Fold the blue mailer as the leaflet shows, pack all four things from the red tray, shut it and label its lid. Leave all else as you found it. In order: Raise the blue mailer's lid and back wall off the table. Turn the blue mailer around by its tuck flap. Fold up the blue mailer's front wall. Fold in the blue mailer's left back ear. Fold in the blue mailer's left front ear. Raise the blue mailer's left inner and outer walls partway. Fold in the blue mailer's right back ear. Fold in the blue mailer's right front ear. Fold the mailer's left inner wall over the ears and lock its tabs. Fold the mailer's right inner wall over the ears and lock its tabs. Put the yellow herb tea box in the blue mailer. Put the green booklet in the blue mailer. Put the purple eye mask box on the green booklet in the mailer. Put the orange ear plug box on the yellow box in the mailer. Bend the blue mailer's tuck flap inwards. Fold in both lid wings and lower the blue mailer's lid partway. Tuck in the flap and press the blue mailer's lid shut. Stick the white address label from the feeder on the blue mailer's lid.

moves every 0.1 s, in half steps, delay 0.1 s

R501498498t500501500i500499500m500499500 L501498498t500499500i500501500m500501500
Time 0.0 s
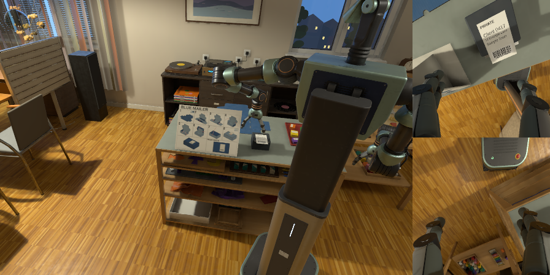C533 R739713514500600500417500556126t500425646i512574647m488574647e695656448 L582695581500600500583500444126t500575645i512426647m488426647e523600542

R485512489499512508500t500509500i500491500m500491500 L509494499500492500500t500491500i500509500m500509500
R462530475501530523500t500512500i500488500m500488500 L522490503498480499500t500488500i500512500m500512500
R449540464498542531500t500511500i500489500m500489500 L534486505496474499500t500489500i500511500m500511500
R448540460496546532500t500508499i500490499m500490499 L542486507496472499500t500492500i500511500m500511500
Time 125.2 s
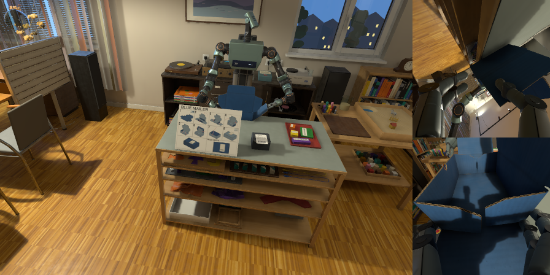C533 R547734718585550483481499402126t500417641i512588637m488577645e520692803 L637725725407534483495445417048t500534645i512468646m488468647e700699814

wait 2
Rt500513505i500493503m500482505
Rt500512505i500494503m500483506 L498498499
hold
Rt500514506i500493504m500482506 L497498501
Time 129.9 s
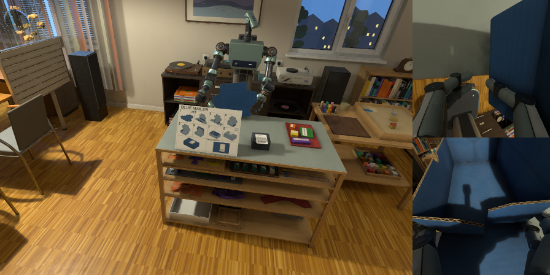C533 R544734718585550484482499402126t500419641i512592634m488580643e518691802 L610727718455589492411456513024t500518644i512476647m488476646e649704795

L473532506t500523503
Lt500522503
Lt500523502
Lt500523502
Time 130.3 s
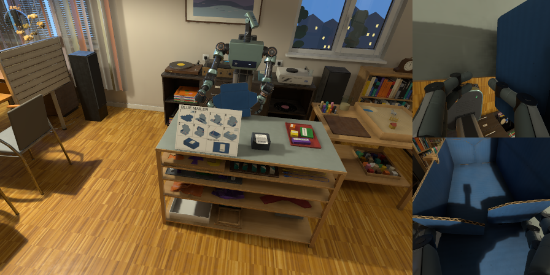C533 R543734718585551485483499401126t500419641i512592634m488580643e517691802 L610730718458590491410459513027t500521645i512476647m488476646e649705796

Lt500509503i500504500m500503500
L471516505500500487500t500499501i500505500m500504500
L473520506t500497501i500505500m500504500
L477520505t500495500i500505500m500504500
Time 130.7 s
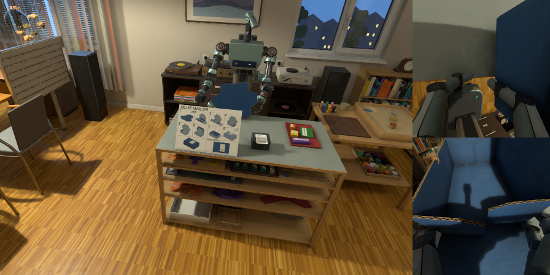C533 R543734718585551485483499401126t500419641i512592634m488580643e517690802 L610730718457590491410458514022t500518646i512479647m488478646e648705796

L482516503t500495500i500505500m500504500
L482512503t500496500i500505500m500504500
Lt500496501i500505500m500504501
Lt500497501i500505500m500504500
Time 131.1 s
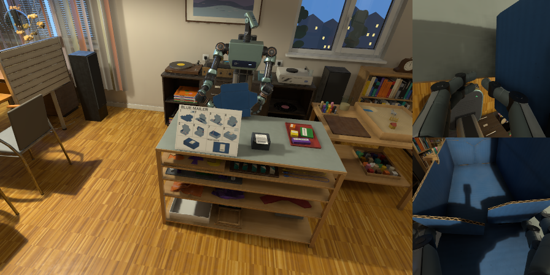C533 R543734718585551485483499401126t500419641i512592634m488580643e518691802 L609731718458590492410459514006t500507645i512485647m488483646e648705797

Lt500499501i500505500m500505500
Li500506500m500506500
Li500506500m500505500
Li500506500m500505500
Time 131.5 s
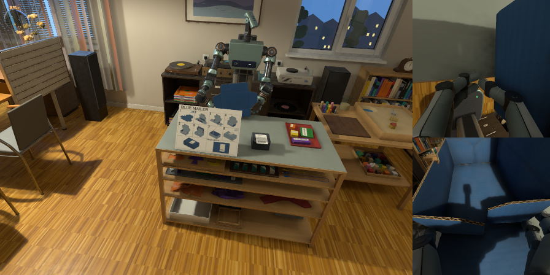C533 R543734718585550484483499402126t500419641i512592634m488580643e518691802 L609731718458590492410459514000t500503645i512491647m488488647e648705797

Lm500506500
Lm500506500
Lt500500499i500504498m500502499
Lt500499499i500504498m500501498
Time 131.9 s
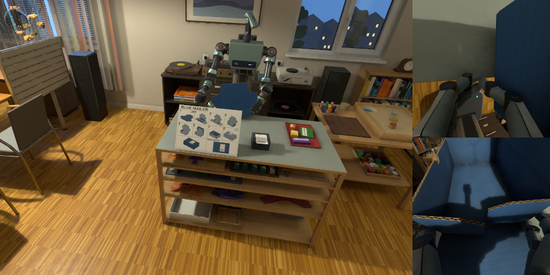C533 R543734718585550484483499402126t500419641i512592634m488580643e518691802 L609731718458590492410459514000t500503645i512494647m488493646e648705797

Lt500500499i500503499m500500499
Lt500499500i500504499m500502499
Lt500499499
hold
Lt500501500i500503499m500501500
hold
Lm500502499
Lm500502499
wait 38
L502506501m500501500
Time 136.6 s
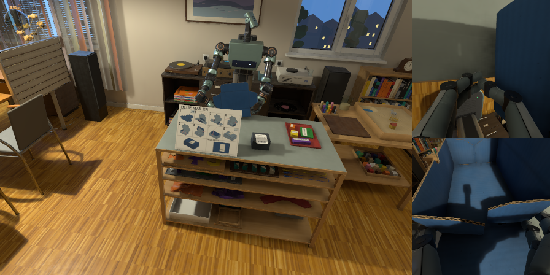C533 R544734718585550484483499402126t500419641i512592634m488580643e518691802 L609731718458591492409460514000t500502645i512494647m488493646e647705797

L517506499t500507501i500497499m500496500
L526502498t500516501i500488499m500488500
L530496497500496494500t500519500i500484499m500484500
L534488498507490504500t500520500i500484500
